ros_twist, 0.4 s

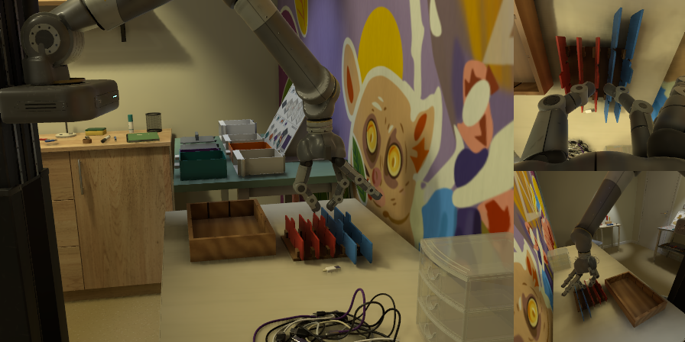R 695 -56 109, 5 1 -100, 99 16 5, 14, tips 0 -20 176, 30 125 157, 0 18 178, -30 125 157. Camera 561 -1250 482, -2 97 -24, 100 2 -2

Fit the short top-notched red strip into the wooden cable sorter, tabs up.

twist: {linear: {x: 0.000, y: -0.002, z: -0.008}, angular: {x: 0.00, y: 0.00, z: 0.00}}
gripper: {position: 0.014}
thumb: {thumb_x: 0.000, thumb_y: 0.000, thumb_z: 0.000}
index: {index_x: 0.000, index_y: 0.000, index_z: 0.000}
middle: {middle_x: 0.000, middle_y: 0.000, middle_z: 0.000}
ring: {ring_x: 0.000, ring_y: 0.000, ring_z: 0.000}
